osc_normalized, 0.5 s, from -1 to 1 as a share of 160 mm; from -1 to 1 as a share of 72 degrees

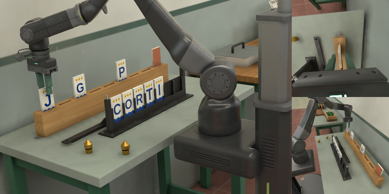R 625 262 163, 0 0 -100, 100 0 0, 30. Base. Camera -732 1320 671, 61 -73 -32, -78 -62 -7

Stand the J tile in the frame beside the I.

[0.000, 0.000, 0.000, 0.000, 0.000, 0.000, 0.89, 0.000, 0.000, 0.000]
